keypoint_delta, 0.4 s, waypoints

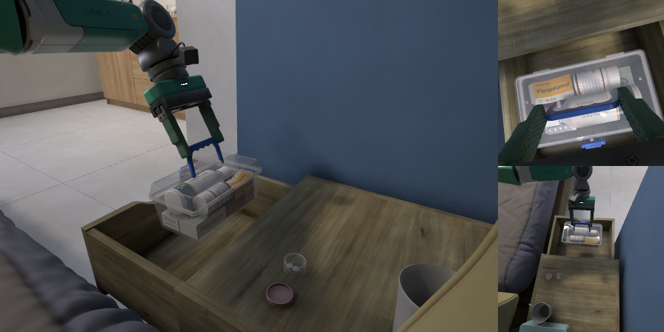R -86 191 524, 42 86 -28, -56 0 -83, 79. Camera 697, 0 41 91, 100 0 0

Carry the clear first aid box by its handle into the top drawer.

R494587502489500486510499516
